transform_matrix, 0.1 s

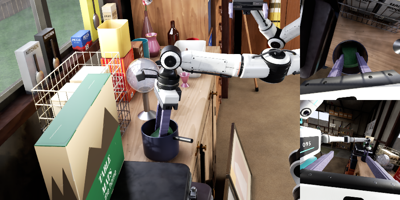R 376 -70 296, -5 100 -7, 100 6 6, 128. L 631 518 80, 18 8 -98, 43 -90 0, 46. Camera 361 1460 729, 26 -84 -47, -96 -25 -9
right matrix: -0.061 0.997 -0.053 0.376 0.067 0.057 0.996 -0.070 0.996 0.057 -0.070 0.296; gripper: 0.128
left matrix: 0.886 0.429 0.175 0.631 0.421 -0.903 0.083 0.518 0.194 0.000 -0.981 0.080; gripper: 0.046

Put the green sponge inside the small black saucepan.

right matrix: -0.061 0.997 -0.053 0.376 0.066 0.058 0.996 -0.070 0.996 0.057 -0.070 0.296
left matrix: 0.886 0.430 0.175 0.632 0.422 -0.903 0.083 0.518 0.194 0.001 -0.981 0.075; gripper: 0.044
